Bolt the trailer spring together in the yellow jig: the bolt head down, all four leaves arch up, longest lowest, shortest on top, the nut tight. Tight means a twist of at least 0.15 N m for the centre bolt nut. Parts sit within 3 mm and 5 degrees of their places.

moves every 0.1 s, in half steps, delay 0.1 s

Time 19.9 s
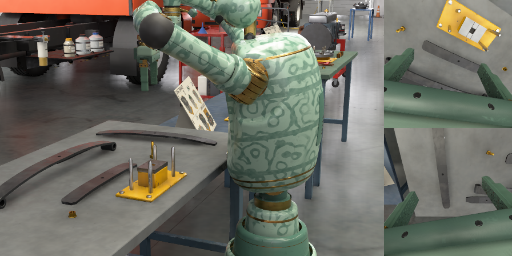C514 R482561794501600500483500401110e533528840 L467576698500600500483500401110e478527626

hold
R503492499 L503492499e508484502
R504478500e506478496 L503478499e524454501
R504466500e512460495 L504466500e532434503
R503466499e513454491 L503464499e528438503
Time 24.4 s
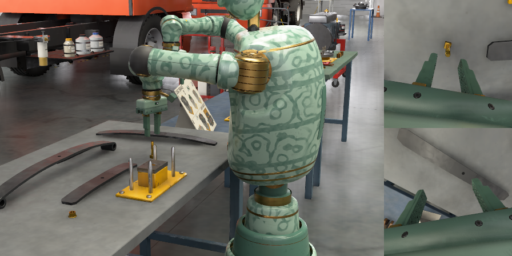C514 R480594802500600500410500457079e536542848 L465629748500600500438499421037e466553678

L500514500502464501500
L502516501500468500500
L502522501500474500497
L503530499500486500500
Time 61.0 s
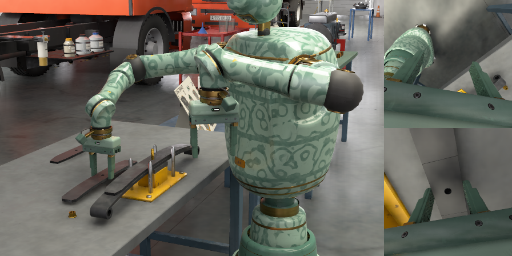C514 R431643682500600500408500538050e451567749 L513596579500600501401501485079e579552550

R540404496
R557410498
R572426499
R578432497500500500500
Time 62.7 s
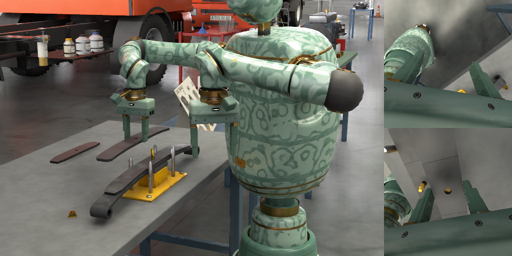C514 R460616680500600500408500540050e451554751 L513596579500600501401501485079e579552550

R559498476
R553498480
R537496485
R519500494
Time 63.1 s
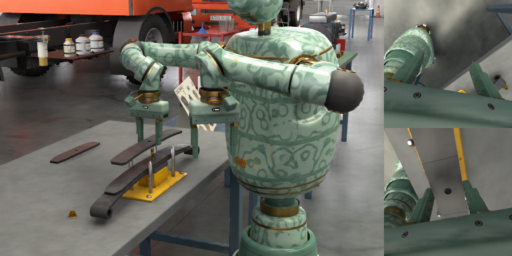C514 R470617675500600500408500539050e450556745 L513596579500600501401501485079e579552550

R507508499
R502512501
R502512501
R502514501
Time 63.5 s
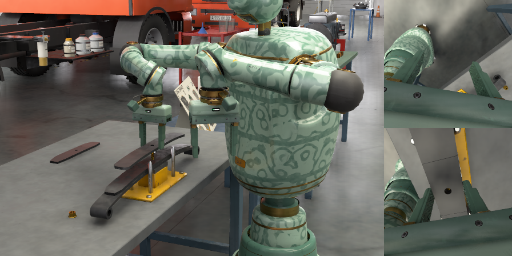C514 R471621675500600500408500539050e450558744 L513596579500600501401501485079e579552550

R502520501
R502524501
R502524501
R502516501
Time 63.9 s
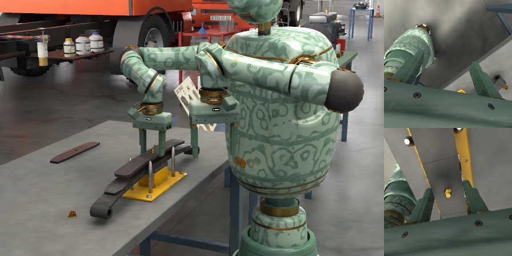C514 R471627675500600500408500539050e450562744 L513596579500600501401501485079e579552550

R502508501
R502500501
hold
hold
R502502501500500500518
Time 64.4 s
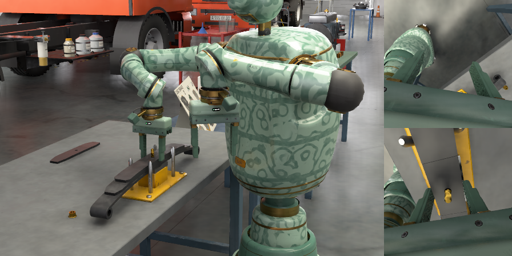C514 R471629675500600500408500539050e450563744 L513596579500600501401501485079e579552550

hold
hold
hold
R500490500
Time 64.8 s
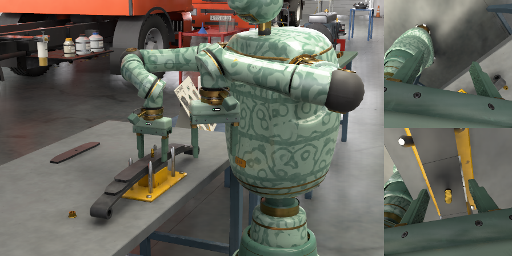C514 R471629675500600500408500539068e450563744 L513596579500600501401501485079e579552550

R502470501
R496448507
R485430521
R467440542
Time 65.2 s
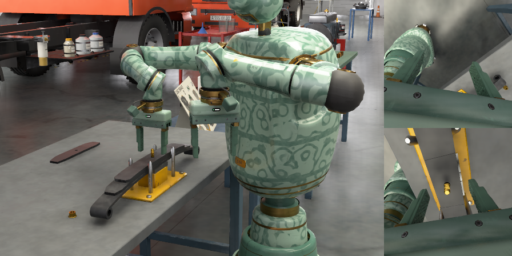C514 R469620677500600500408500539068e450557747 L513596579500600501401501485079e579552550

R447468565
R435498579500502500503
R432514584
R432518584
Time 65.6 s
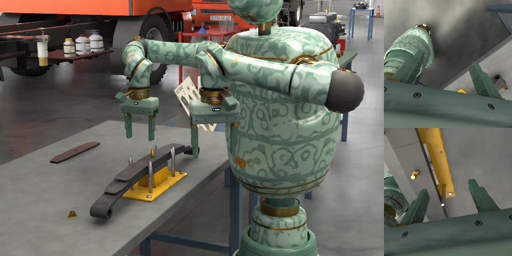C514 R457617692500600499408500540068e455555764 L513596579500600501401501485079e579552550

R432518584
R431518582
R430518584
R433518583
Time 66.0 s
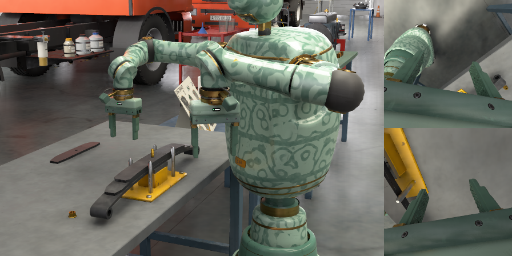C514 R442621709500600499408500540071e462557778 L513596579500600501401500485079e579552550

R432518584
R432518584
R433518583e519498523
R433520583502502501503
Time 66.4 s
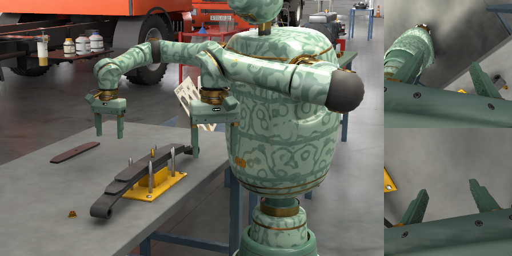C514 R428625726500600499408501540071e467558786 L513596579500600501401500485079e579552550

R431518582
R432518584
R431518582
R432518580
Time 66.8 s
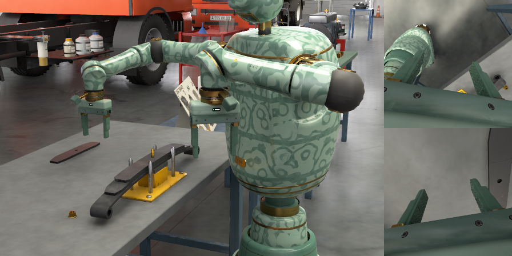C514 R413629743500600500409501541074e469559787 L513596579500600501401500485079e579552550

R432518580
R435516579502500501503
R440516573
R450512558
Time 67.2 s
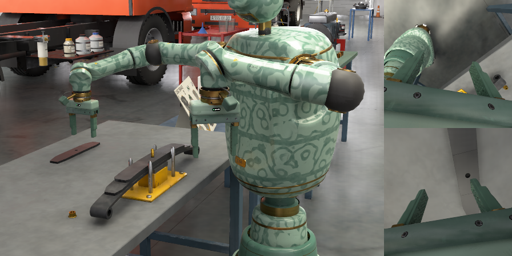C514 R400633760501600500409501541077e466561784 L513596579500600501401500485079e579551550

R465508538
R480504521
hold
hold
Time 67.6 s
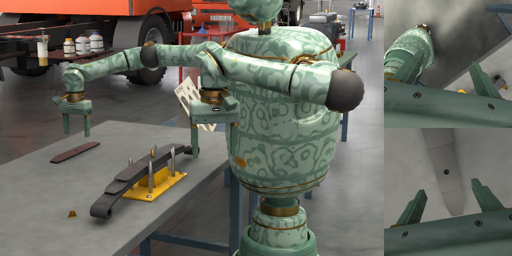C514 R395635766500600500409500541077e463562780 L513596579500600501401500485079e579551550

hold
hold
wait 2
R498500499
hold
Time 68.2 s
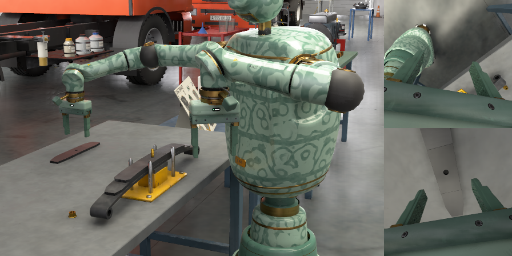C514 R395635765500600500409500541077e463562780 L513596579500600501401501485079e579551550

hold
R501498498
hold
R501502498500500500497
R500518496
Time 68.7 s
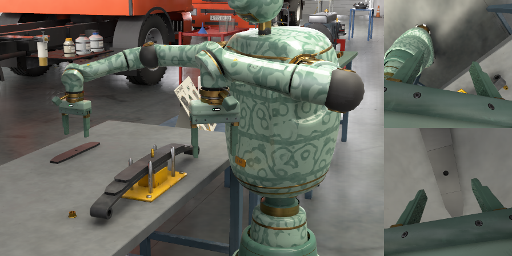C514 R394635765500600500409500541074e463562780 L513596579500600501401501485079e579551550

R500536491497500501496
R499554488
R499560488
R499552493
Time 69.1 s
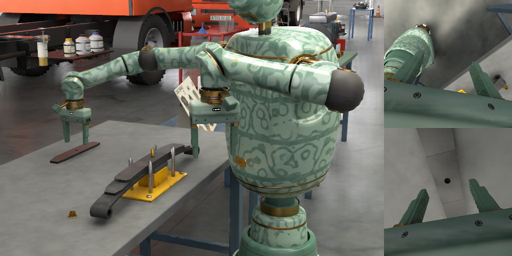C514 R394645763500600499409500541070e461567777 L513596579500600501401501485079e579551550

R501536498
R502516501
R502504501502500501497
hold
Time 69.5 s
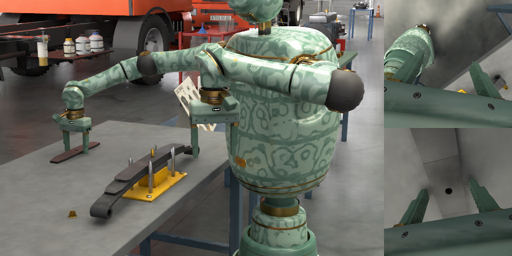C514 R394650762500600500409500541067e461569775 L513596579500600501401500485079e579551550

R500498500500500500460
R500498500500500500460
R500498500500500500490
R500498500500500500490
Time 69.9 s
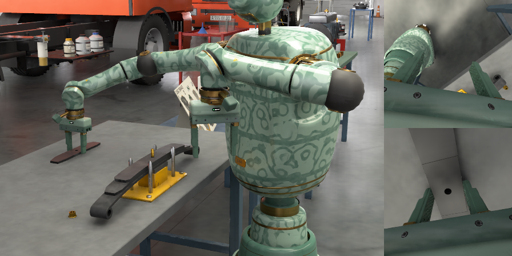C514 R394650762500600500409500541050e461569775 L513596579500600501401501485079e579551550

R500498500500500500490
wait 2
R500480500
R503458499
R508430488
R522412475
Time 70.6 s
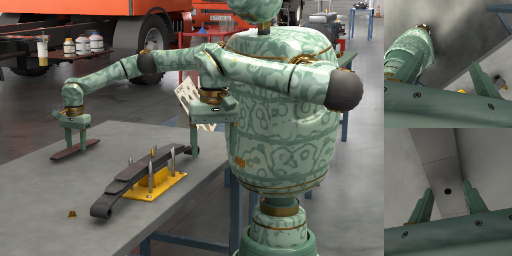C514 R395643762500600500409500541050e462566778 L513596580501600501401501485079e579551550

R538422452
R552444430
R561464416e514480521
R564470414498498499500e511486514
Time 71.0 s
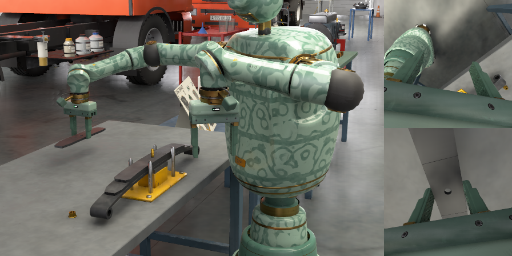C514 R404632749499600500409499541050e466560784 L513596579500600501401501485079e579552550

R566474415498498499500e505492507
R565472412e502490501
R565472412e495488493
R565472412e489490486
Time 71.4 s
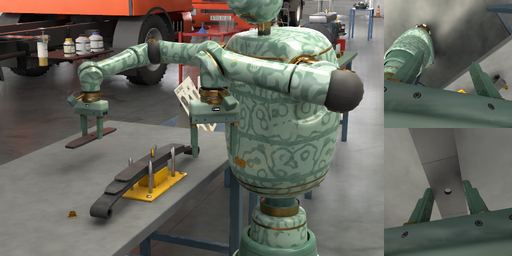C514 R419627730500600500409500540050e466558784 L513596579500600501401501485079e579552550

R565474412e485492481
R567474413e481492475
R566474415e478492469
R565472412e473490460
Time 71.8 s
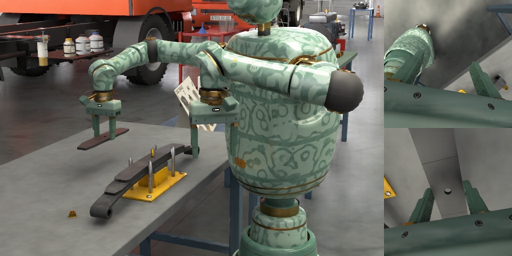C514 R431623714500600500409500540050e462557779 L513595579500600501401501485079e579552550

R566474415498498499500e474490455
R566472415e473490448
R566472415e471490443
R565476416500498500500e470494435
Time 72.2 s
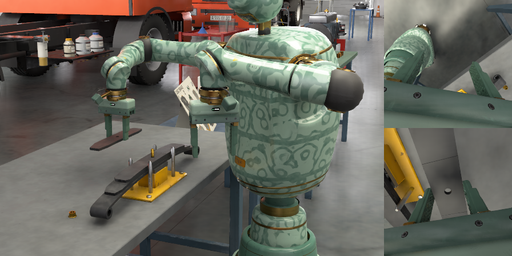C514 R444619697500600500408500540050e456555768 L513596579500600501401501485079e579552550

R561478421e473492430
R553478431e479490435
R541482451e486494452
R525486468498498499500e492494467
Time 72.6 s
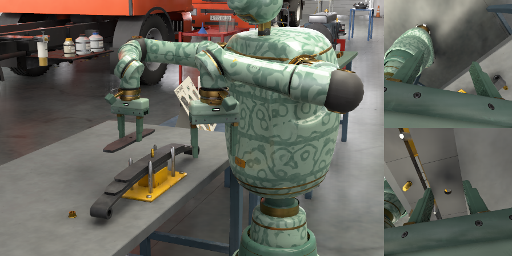C514 R455616683500600500408500540050e452554755 L513596579500600501401501485079e579552550

R513490484
hold
hold
hold
hold
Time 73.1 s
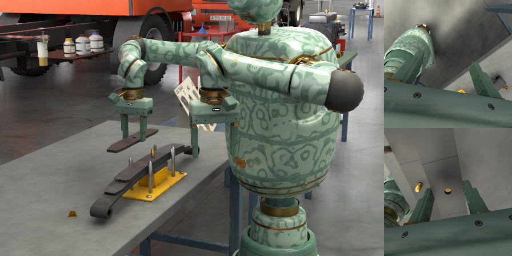C514 R456615681500600500408500539050e452553753 L513596579500600501401501485079e579552550

hold
R504494500
hold
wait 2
R517496493
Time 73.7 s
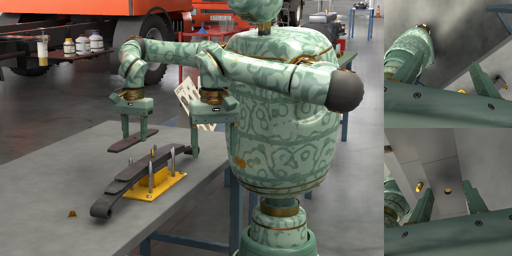C514 R457615681500600500408500539050e452553753 L513596579500600501401501485079e579552550

R534498486
R554500478
R562500475
R553500480
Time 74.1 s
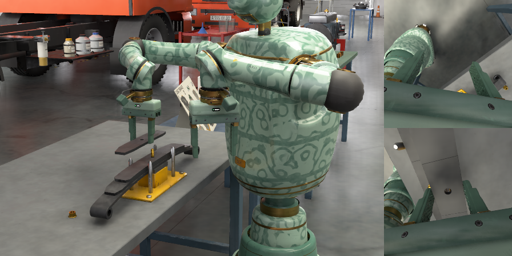C514 R466617677500600500408500539050e450555748 L513596579500600501401501485079e579552550

R534500486
R517504493
R508510497
R502516501
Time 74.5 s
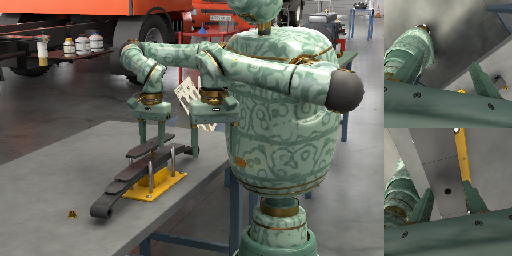C514 R471619675500600500408500539050e450556744 L513596579500600501401501485079e579552550

R502518501
R502522501
R502526501
R500522500
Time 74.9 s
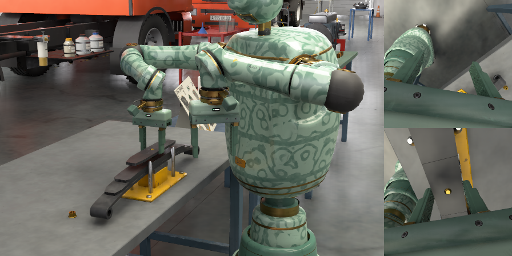C514 R471625675500600500408500539050e450560744 L513596579500600501401501485079e579552550

R500514500
R502504501
hold
hold
R502508501500500500518
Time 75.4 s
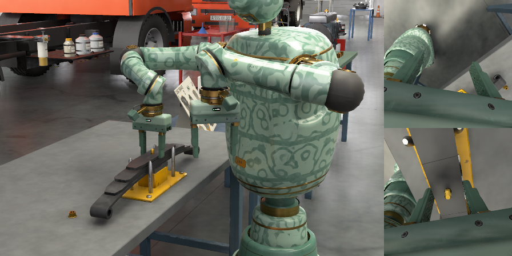C514 R471626675500600500408500539050e450561744 L513596579500600501401501485079e579552550

hold
hold
hold
R502494501
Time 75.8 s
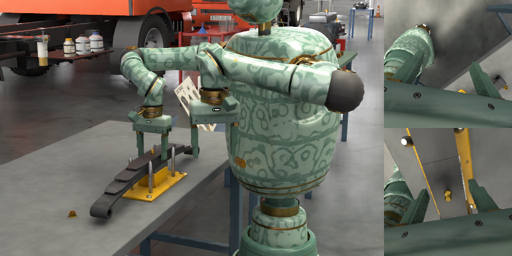C514 R471628675500600500408500539068e450561744 L513596579500600501401501485079e579552550

R500480500
R497462501500498500500
R486442502500492500500
R468432502500484500495
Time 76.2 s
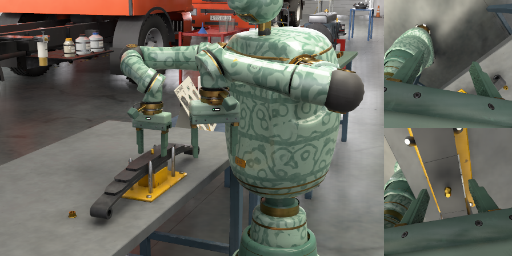C514 R470622675500600500407500538068e450557745 L513596579500600501401501485079e579552550

R445448503500476500500
R427472503500468500496
R419492504502464501500
R419498504502464501497
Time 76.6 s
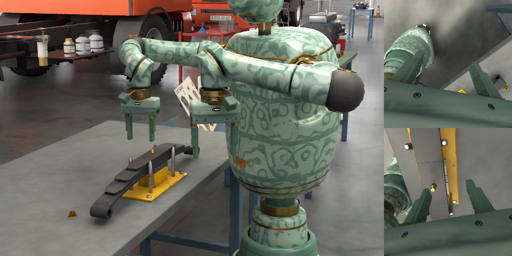C514 R458613676500600499402500520060e451551748 L513596579500600501401500485079e579552550

R420504502499464502500
R422508503499466502496
R419516504501466503500
R418524503502464501497
